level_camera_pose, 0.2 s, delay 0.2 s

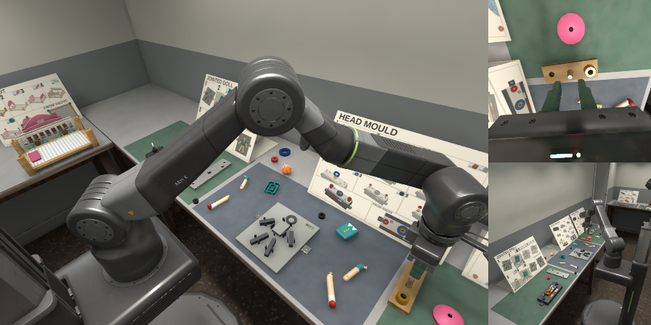R 332 586 328, 1 100 0, -73 1 -69, 28. Base. Camera 687, -7 60 79, 99 11 0
R583647332501600500427501431028 B500500500

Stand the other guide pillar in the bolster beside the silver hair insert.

R582647333501600500427501431028
